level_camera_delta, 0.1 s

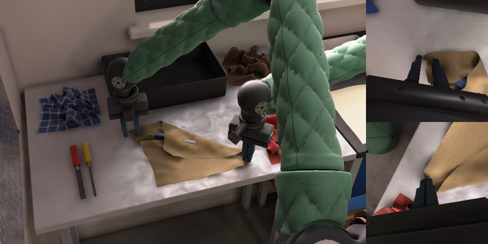R 180 926 914, 0 100 0, -91 0 42, 2. L -154 929 1022, 3 100 0, 98 -3 17, 23. Camera 943, 0 66 75, 100 0 0

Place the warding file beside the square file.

R500500500500500500499 L502501500500500500493
